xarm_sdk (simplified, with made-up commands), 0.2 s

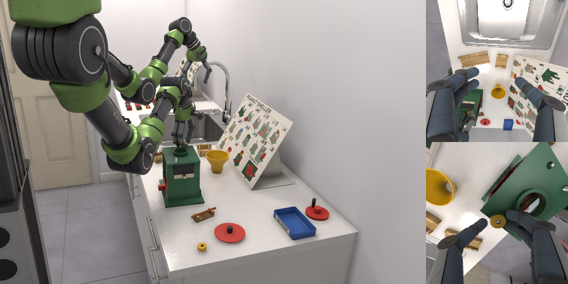R 438 284 183, -2 -2 -100, -73 -68 3, 32, tips 0 -25 145, 12 24 146, -12 24 147. L 578 589 332, 0 0 -100, 100 -6 0, 62, tips 0 40 146, 12 -39 147, -12 -39 147. Base. Camera 115 -904 709, 32 86 -39, 94 -33 3
right.set_servo_cartesian([438.3, 284.4, 182.7, 178.3, 0.1, -47.2])
right.set_gripper_position(213)
right.move_thumb(0.0, -25.1, 145.1)
right.move_index(11.5, 23.6, 146.3)
right.move_middle(-11.5, 23.8, 146.6)
left.set_servo_cartesian([577.7, 588.7, 332.2, 179.8, -0.1, 86.6])
left.set_gripper_position(418)
left.move_thumb(0.0, 40.3, 145.6)
left.move_index(11.5, -38.7, 146.6)
left.move_middle(-11.5, -39.0, 146.7)
base.move(0.0, 0.0, 0.0)

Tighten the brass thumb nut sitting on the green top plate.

right.set_servo_cartesian([438.5, 283.7, 182.8, 178.1, 0.1, -47.0])
right.set_gripper_position(212)
right.move_thumb(0.0, -24.4, 145.1)
right.move_index(11.5, 22.8, 146.3)
right.move_middle(-11.5, 23.4, 146.5)
left.set_servo_cartesian([577.6, 588.4, 332.2, 179.8, -0.1, 86.6])
left.set_gripper_position(420)
left.move_thumb(0.0, 40.6, 145.1)
left.move_middle(-11.5, -39.3, 146.8)
base.move(0.1, -0.1, 0.0)
